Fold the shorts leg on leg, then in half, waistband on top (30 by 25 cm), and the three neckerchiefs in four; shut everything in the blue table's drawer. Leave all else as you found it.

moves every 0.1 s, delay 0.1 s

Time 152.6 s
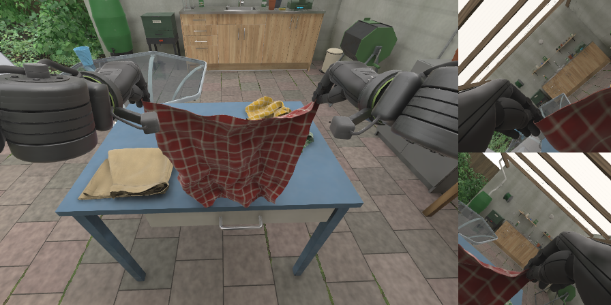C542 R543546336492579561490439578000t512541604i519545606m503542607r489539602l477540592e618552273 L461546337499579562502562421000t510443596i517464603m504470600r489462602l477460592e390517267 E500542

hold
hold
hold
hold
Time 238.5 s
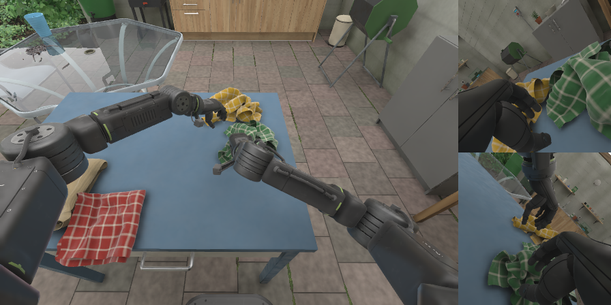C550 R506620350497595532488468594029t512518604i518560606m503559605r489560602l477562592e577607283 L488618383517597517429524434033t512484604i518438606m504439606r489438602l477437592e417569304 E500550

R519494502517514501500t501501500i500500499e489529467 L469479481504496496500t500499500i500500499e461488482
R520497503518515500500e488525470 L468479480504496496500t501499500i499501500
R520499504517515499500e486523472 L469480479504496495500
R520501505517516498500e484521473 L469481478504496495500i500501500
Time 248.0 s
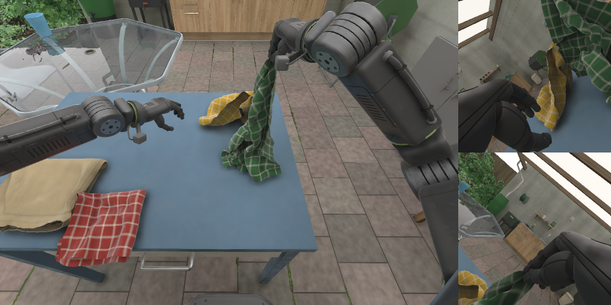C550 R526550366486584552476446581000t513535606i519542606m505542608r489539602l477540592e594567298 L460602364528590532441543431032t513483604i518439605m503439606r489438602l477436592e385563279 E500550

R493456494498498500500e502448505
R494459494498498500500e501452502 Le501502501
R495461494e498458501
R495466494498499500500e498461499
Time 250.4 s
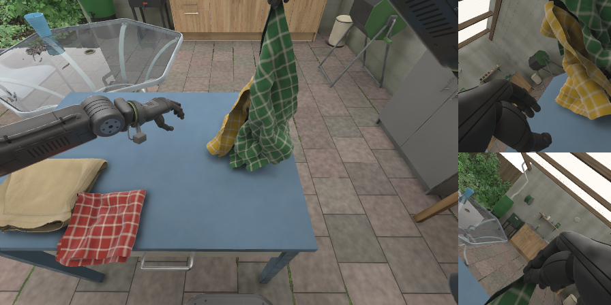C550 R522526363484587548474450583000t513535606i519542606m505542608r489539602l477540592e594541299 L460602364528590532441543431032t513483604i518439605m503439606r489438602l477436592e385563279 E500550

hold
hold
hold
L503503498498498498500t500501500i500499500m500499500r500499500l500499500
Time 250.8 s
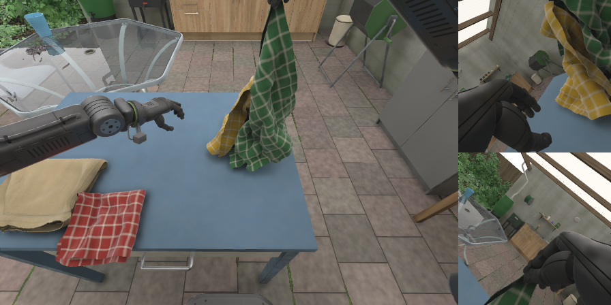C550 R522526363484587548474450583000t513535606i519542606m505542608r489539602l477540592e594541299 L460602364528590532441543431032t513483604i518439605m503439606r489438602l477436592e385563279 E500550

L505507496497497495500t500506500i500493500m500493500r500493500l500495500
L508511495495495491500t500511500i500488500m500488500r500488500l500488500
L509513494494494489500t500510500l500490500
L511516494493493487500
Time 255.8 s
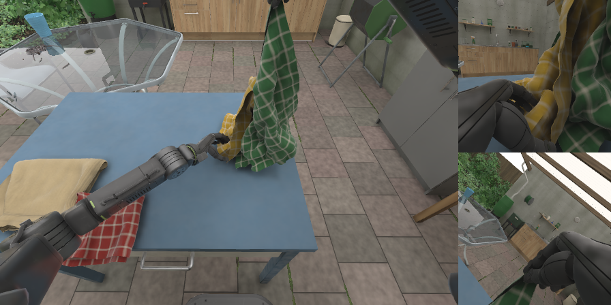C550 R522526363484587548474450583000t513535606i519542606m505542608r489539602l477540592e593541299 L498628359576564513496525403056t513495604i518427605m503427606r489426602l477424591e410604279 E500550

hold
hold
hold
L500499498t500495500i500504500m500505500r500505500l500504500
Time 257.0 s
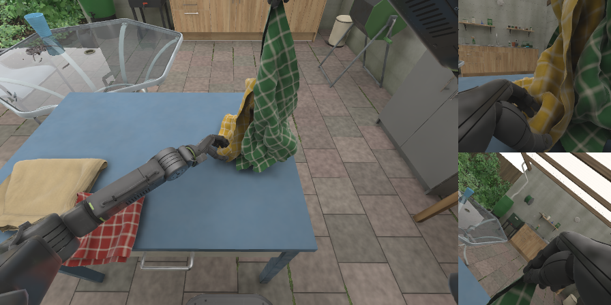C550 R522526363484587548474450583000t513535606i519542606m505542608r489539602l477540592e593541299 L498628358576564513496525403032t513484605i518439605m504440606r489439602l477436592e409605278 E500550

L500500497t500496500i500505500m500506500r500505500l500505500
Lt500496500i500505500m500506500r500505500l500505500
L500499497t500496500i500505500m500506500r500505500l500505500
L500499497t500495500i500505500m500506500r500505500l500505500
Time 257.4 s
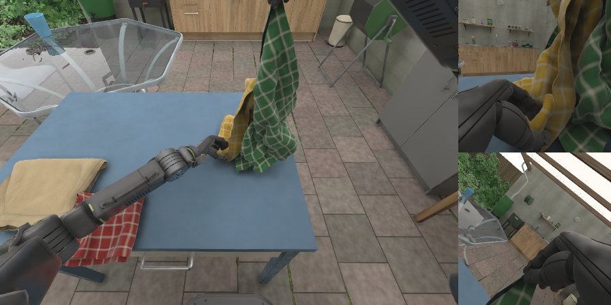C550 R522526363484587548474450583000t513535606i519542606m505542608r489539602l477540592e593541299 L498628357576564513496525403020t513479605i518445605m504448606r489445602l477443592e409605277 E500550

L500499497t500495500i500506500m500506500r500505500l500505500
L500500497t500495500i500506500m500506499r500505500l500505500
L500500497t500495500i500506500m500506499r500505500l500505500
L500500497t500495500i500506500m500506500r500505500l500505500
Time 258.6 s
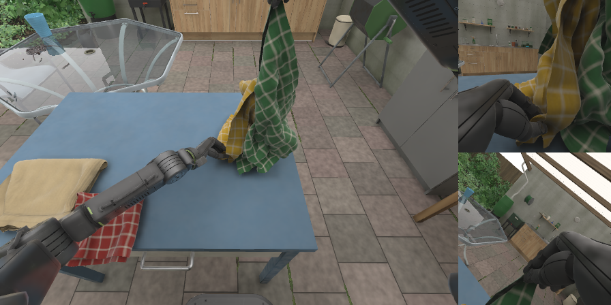C550 R522526363484587548474450583000t513535606i519542606m505542608r489539602l477540592e593541299 L498628356576564513496525403000t513469605i518457606m503460606r489461602l477460592e409606276 E500550

Li498510496
Li498510496
hold
hold
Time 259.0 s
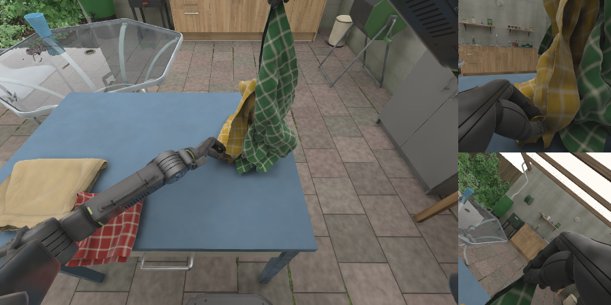C550 R522526363484587548474450583000t513535606i519542606m505542608r489539602l477540592e593541299 L498628356576564513496525403000t512469605i518457606m504460606r489461602l477460592e409606276 E500550

hold
Lm500507497
hold
hold
Lt502482493
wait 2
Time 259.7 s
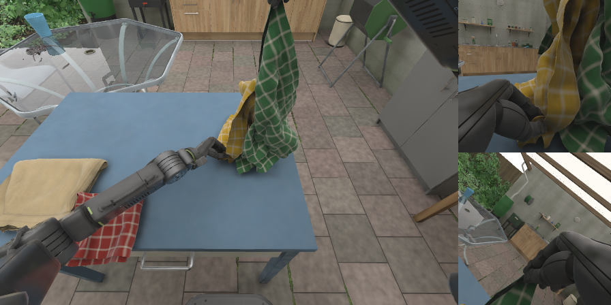C550 R522526363484587548474450583000t513535606i519542606m505542608r489539602l477540592e593541299 L498628356576564513496525403000t512469605i518458606m503460606r489461602l477460592e409606276 E500550

L497499500
L492498501502500501500
L486497502503501502500
L481496502504501503500
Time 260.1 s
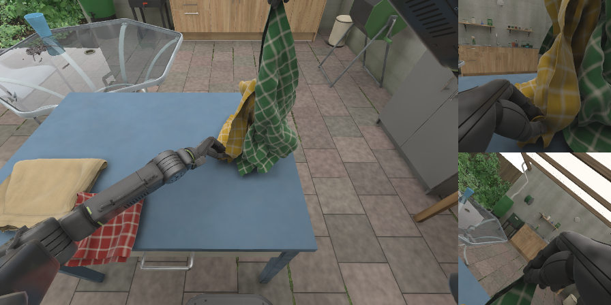C550 R522526363484587548474450583000t513535606i519542606m505542608r489539602l477540592e593541299 L497628356575564514496526403000t512469605i518458606m503460606r489461602l477460592e407605276 E500550

L478495503504502504500
L475494504505502504500
L473493505506502505500
L471493505506502505500
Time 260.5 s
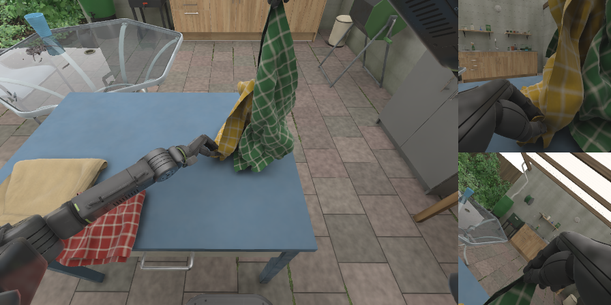C550 R522526363484587548474450582000t513535606i519542606m505542608r489539602l477540592e593541299 L489626358573567516493530405000t512469605i518458606m503460606r489461602l477460592e402599276 E500550

L470492506506502505500
L469493507506503505500
L468492508507503506500
L467491508507503506500
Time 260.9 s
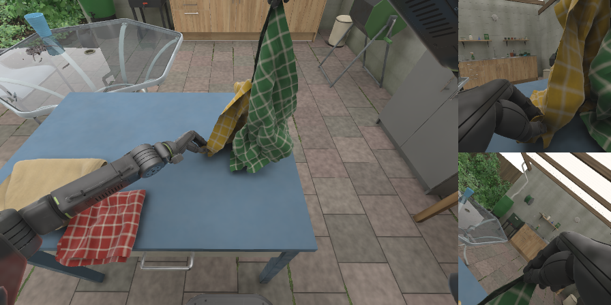C550 R522526363484587548474450582000t513535606i519542606m505542608r489539602l477540592e594541299 L479624360569570519488536408000t512469605i518458606m503460606r489461602l477460592e395591276 E500550

L467491509506503506500
L468491509506503506500
L468491509506503505500
L469491510506503505500
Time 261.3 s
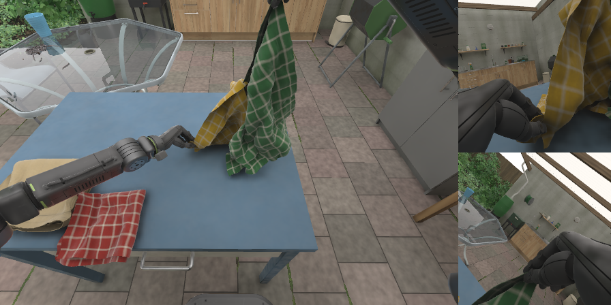C550 R522526363484587548474450582000t513535606i519542606m505542608r489539602l477540592e594541299 L468622364565573521482542411000t512469605i518457606m503460606r489461602l477460592e389579278 E500550

L470490510505503505500
L472490510505502505500
L474491508505502505500
L477492507504502505500
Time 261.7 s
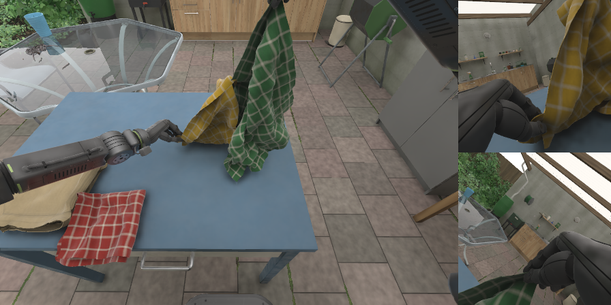C550 R522526363484587548474450583000t513535606i519542606m505542608r489539602l477540592e594541299 L458619368562575524477547415000t512469605i518457606m503460606r489461602l477460592e387567281 E500550

L479493507504502504500
L482494506503502504500
L487495505
L493497502501501502500
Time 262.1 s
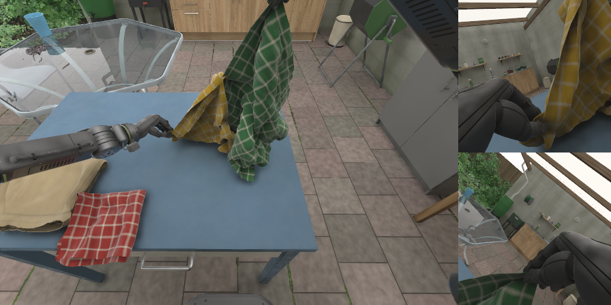C550 R522527363484587548474450583000t513535606i519542606m505542608r489539602l477540592e594541299 L451617370559576526473549417000t513469605i518457606m503461606r489461602l477460592e387561282 E500550

hold
hold
hold
hold
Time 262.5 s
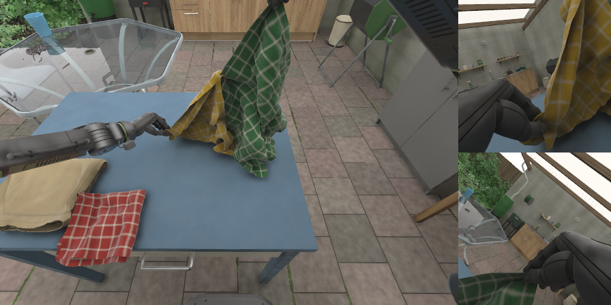C550 R521527363484587548474450583000t513535606i519542606m505542608r489539602l477540592e594541299 L450616371559577526472549418000t513469605i518457606m503461606r489461602l477460592e387560282 E500550

hold
hold
hold
hold
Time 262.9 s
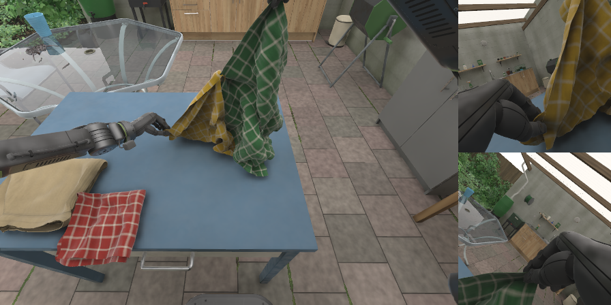C550 R521527363484587548474450583000t513535606i519542606m505542608r489539602l477540592e594541299 L450616371559577526472549418000t513469605i518457606m503461606r489461602l477460592e387560282 E500550

hold
hold
hold
hold
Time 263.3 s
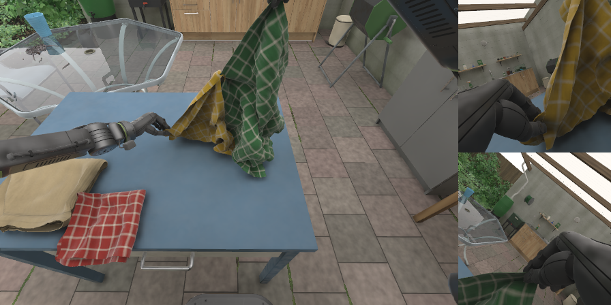C550 R522527363484587548474450583000t513535606i519542606m505542608r489539602l477540592e594541299 L450617371558577526472549418000t513469605i518457606m503461606r489461602l477460592e387560282 E500550

hold
hold
hold
hold
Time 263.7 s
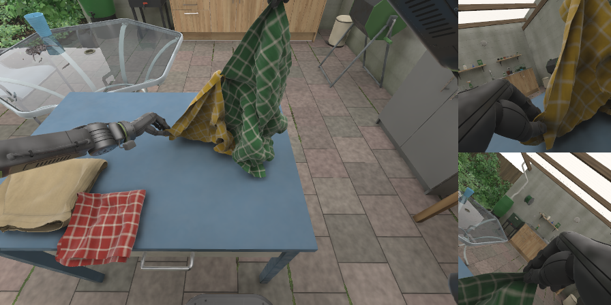C550 R522527363484587548474450583000t513535606i519542606m505542608r489539602l477540592e594541299 L450617371558577526472549418000t513469605i518457606m503461606r489461602l477460592e387560282 E500550

hold
hold
hold
hold
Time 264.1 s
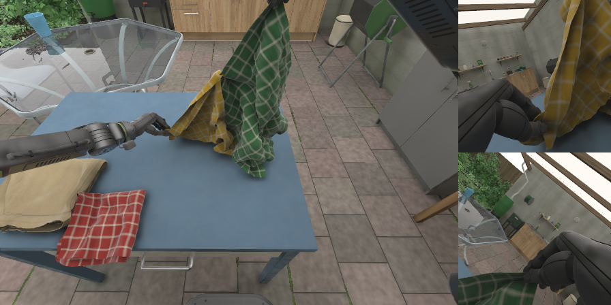C550 R522527363484587548474450583000t513535606i519542606m505542608r489539602l477540592e594541299 L450617371558577526472549418000t513469605i518457606m503461606r489461602l477460592e387560282 E500550

hold
hold
hold
hold
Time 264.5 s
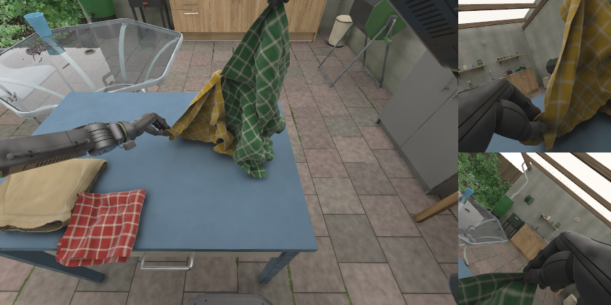C550 R522527363484587548474450583000t513535606i519542606m505542608r489539602l477540592e594541299 L450617371558577526472549418000t513469605i518457606m503461606r489461602l477460592e387560282 E500550

hold
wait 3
L497502499
L494505500
L491507500
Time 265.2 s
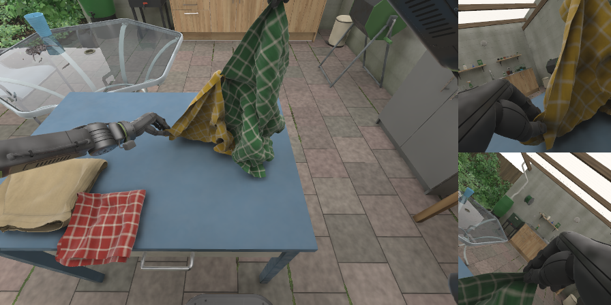C550 R521527363484587548474450583000t513535606i519542606m505542608r489539602l477540592e594541299 L450617371558577526472549418000t513469605i518457606m503461606r489461602l477460592e387560282 E500550

L491508501
L490508501
L490509500
L490509500
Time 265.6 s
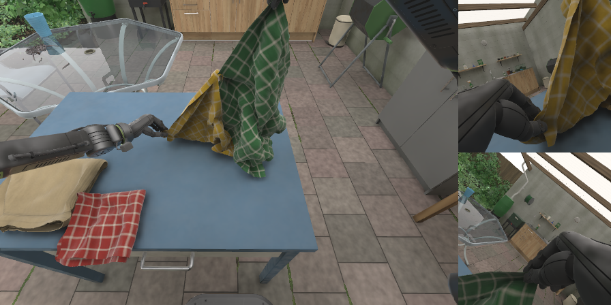C550 R521527363484587547474450583000t513535606i519542606m505542608r489539602l477540592e594542299 L447619371559577526472550418000t515468605i518456606m503461606r489461602l477460592e388561283 E500550

L489509500
L489510500
L489510500
hold
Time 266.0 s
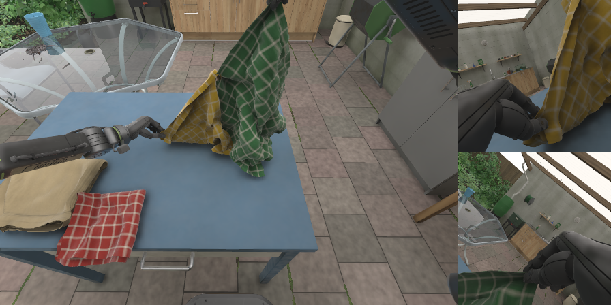C550 R521527363484587547474450583000t513535606i519543606m505542608r489539602l477540592e593542299 L443622372559576526472550418000t518465604i518453607m503463605r489461602l477460592e388562283 E500550

L495505499
hold
hold
L499502499
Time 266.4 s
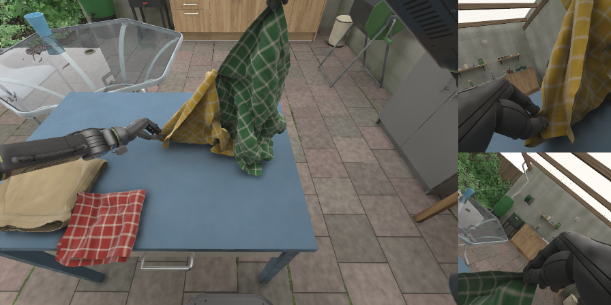C550 R521527363484587547474450583000t513535606i519543606m505542608r489539602l477540592e594542299 L442623372559576526472550418000t519465604i518453607m503464605r489461602l477460592e388562283 E500550

hold
hold
hold
hold
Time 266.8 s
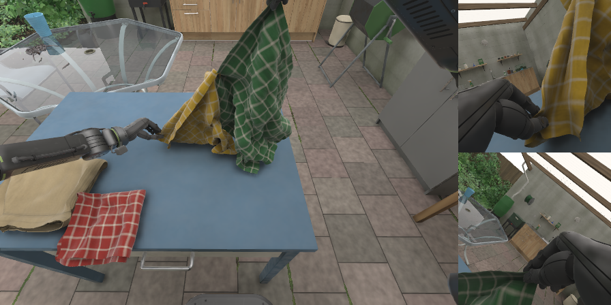C550 R521527363484587547474450583000t513535606i519543606m505542608r489539602l477540592e594542299 L442623372559576526472550418000t519465604i518453607m503464605r489461602l477460592e388562283 E500550

hold
hold
hold
hold
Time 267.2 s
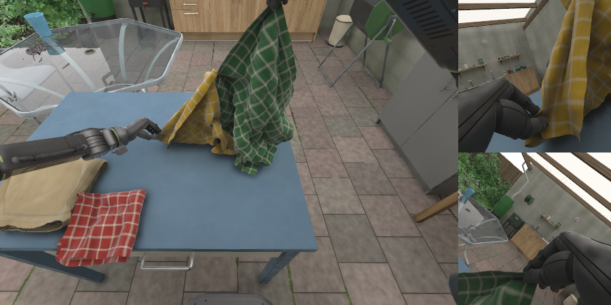C550 R521527363484587547474450583000t513535606i519543606m505542608r489539602l477540592e594542299 L442623372559576526472550418000t519465604i518453607m503464605r489461602l477460592e388562283 E500550

hold
hold
hold
hold
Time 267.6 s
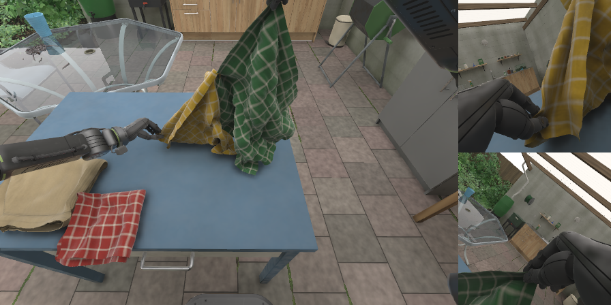C550 R521527363484587547474450583000t513535606i519543606m505542608r489539602l477540592e594542299 L442623372559576526472550418000t519465604i518453607m503464605r489461602l477460592e388562283 E500550

hold
hold
hold
hold
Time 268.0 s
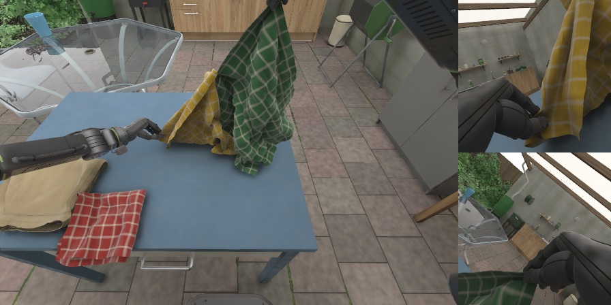C550 R521527363484587547474450583000t513535606i519543606m505542608r489539602l477540592e594542299 L442623372559576526472550418000t519465604i518453607m503464605r489461602l477460592e388562283 E500550

hold
hold
hold
hold
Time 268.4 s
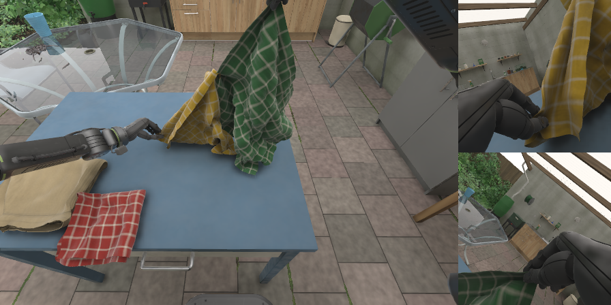C550 R521527363484587547474450583000t513535606i519543606m505542608r489539602l477540592e594542299 L442623372559576526472550418000t519465604i518453607m503464605r489461602l477460592e388562283 E500550

hold
hold
L498503499
Rt503528487i497485493m499489493 L496504499t497479490i498520492m501505497
Rt505537479i497480490m500486491 L495506499t499470482i497525488m501507495
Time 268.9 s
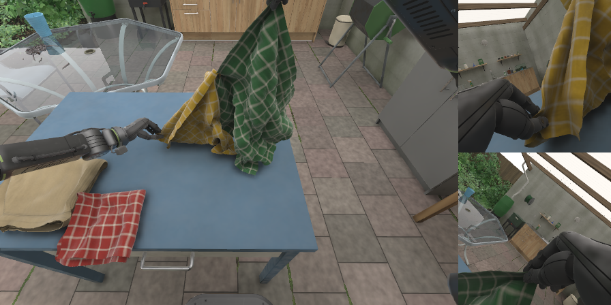C550 R521527363484587547474450583000t513536605i519543606m505542608r489539602l477540592e593542299 L442623372559576526472550418000t519464604i518453607m503464605r489461602l477460592e388562283 E500550

Rt505538478 L495507499t499470482i497526488m501507495
L495507499
Ri497479489m502488493 L495507499t498471482
L494507499
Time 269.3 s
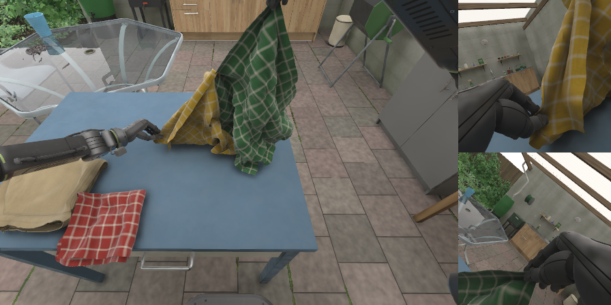C550 R521527363484587547473450583000t513537605i518543606m502540606r489539602l477540592e593542299 L440625372559576526472550418000t521462603i519451607m504469601r489461602l477460592e389563284 E500550

L494507499
L494508499
L494508499
L494509499
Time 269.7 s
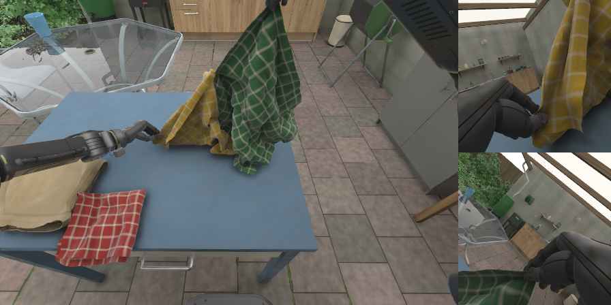C550 R521528363484587547473450583000t513538605i519544606m503540606r489539602l477540592e593542299 L439626373559576526472550418000t522461602i519450608m504469601r489461602l477460592e389564284 E500550

L494508499
L494507499
hold
Lt495475484
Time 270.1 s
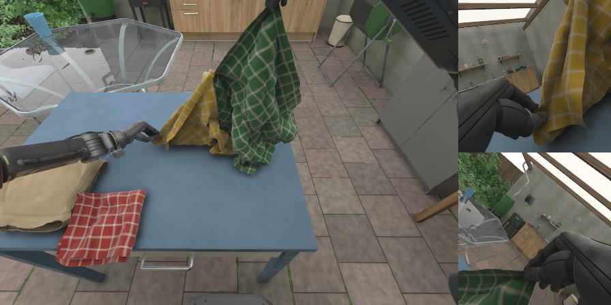C550 R521528363484587547473450583000t514538605i519544606m503540606r489539602l477540592e593542299 L438627373559576526472550418000t523459602i519449608m504469601r489461602l477460592e389564284 E500550

hold
hold
hold
hold
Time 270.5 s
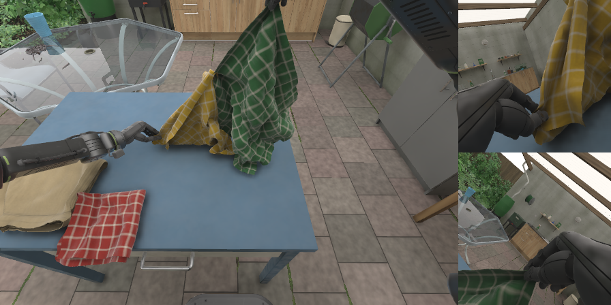C550 R521528363484587547473450583000t514538605i519544606m503540606r489539602l477540592e593542299 L438627373559576526472550418000t524458601i519448608m504470601r489461602l477460592e389564284 E500550

hold
hold
hold
hold
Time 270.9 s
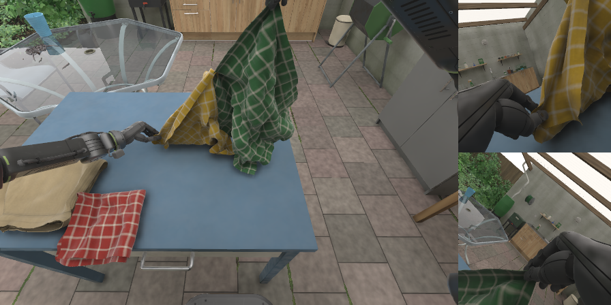C550 R521528363484587547473450583000t514538605i519544606m503540606r489539602l477540592e593542299 L438627373559576526472550418000t524458601i519449608m504470601r489461602l477460592e389564284 E500550

hold
hold
hold
hold
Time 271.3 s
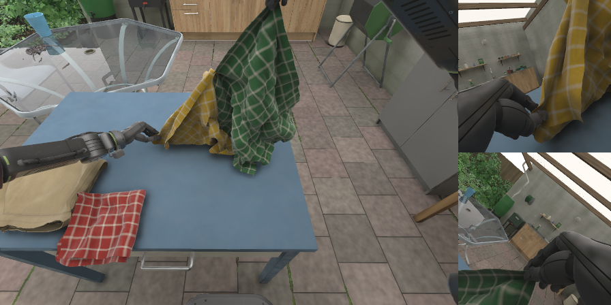C550 R521528363484587547473450583000t514538605i519544606m503540606r489539602l477540592e593542299 L438627373559576526472550418000t524458601i519449608m504470601r489461602l477460592e389564284 E500550

hold
R504494498 L497504499
R505493498e504492496 L495504499
R505492498e505490495 L494505499
R506491497e506489494 L493505499
R506491497e504489495 L493505499t494477485
R506491497e505489494 L492505499
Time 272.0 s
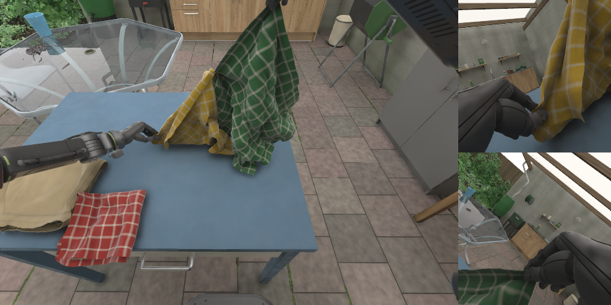C550 R521527363484587547473451583000t514538605i519544606m503540606r489539602l477540592e595539297 L437628373559576526472550418000t525457601i519449608m504470600r489461602l477460592e389564284 E500550

R506491498e505489494 L492505499
R506490498e505489494 L492505499t491481488
R506491498e504491495 L493505499t488484490
R507491497e503490495 L493505499t487486492
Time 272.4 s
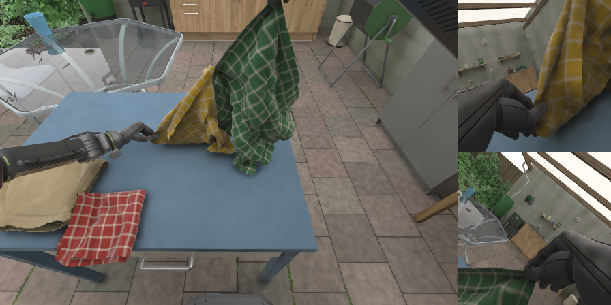C550 R522527363484587547473450583000t514538605i519544606m503540606r489539602l477540592e596536296 L435628373559576526472550418000t532450596i518455606m504471600r489461602l477460592e390564284 E500550

R507491497e504490494 L492505499
R507490498e504490494 L492505499
hold
hold
